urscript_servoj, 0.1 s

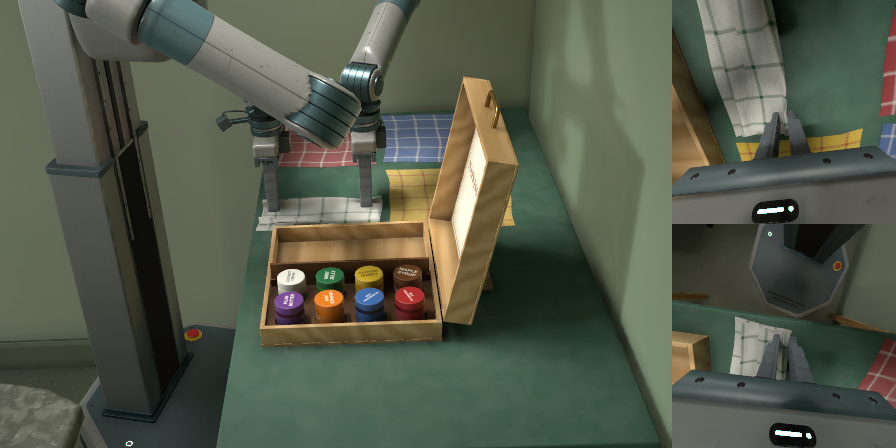R joints 63 5 -123 124 -132 80 -63, 254 13 813, 0 0 -100, -23 97 0, 17. L joints 76 18 -122 109 62 -62 115, 442 58 813, 0 0 -100, -22 97 0, 15. Torso joints 848. Base. Camera 811 -1515 1751, -23 82 -52, 97 24 -5
servoj([1.1030, 0.0913, -2.1383, 2.1627, -2.3041, 1.3976, -1.0922]) # right
rq_move(222) # right
servoj([1.3267, 0.3218, -2.1310, 1.9068, 1.0836, -1.0752, 2.0031]) # left
rq_move(225) # left
set_torso([0.848])
set_base([0.000, 0.000, 0.0000])

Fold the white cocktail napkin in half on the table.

servoj([1.0995, 0.0853, -2.1381, 2.1561, -2.3030, 1.3973, -1.0919]) # right
rq_move(232) # right
servoj([1.3261, 0.3248, -2.1318, 1.9070, 1.0832, -1.0734, 2.0006]) # left
rq_move(231) # left
set_base([0.000, 0.000, -0.0001])
